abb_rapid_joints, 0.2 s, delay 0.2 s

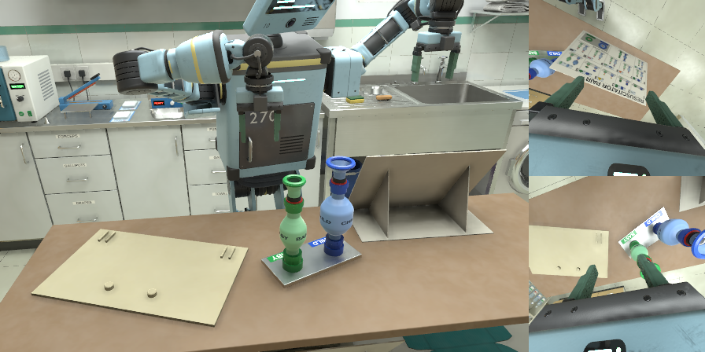R joints 123 38 -89 106 111 -98 84, 404 -157 361, -1 0 -100, 23 97 0, 72. L joints 8 129 22 105 133 -95 25, 340 391 461, 0 0 -100, 0 100 0, 110. Torso joints 504. Base. Camera 1298 -424 700, -86 27 -43, 30 95 -1
T_ROB_R: MoveAbsJ [123.3,37.8,-89.4,106.5,111.4,-98.5,83.5], vmax, fine, tool0;
T_ROB_R: g_MoveTo 71.8;
T_ROB_L: MoveAbsJ [8.1,129.5,22.2,104.6,132.7,-94.6,25.4], vmax, fine, tool0;
T_ROB_L: g_MoveTo 110.0;
Set_torso [503.6];
Set_base [0.0,0.0,0.0];

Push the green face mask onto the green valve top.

Stop;
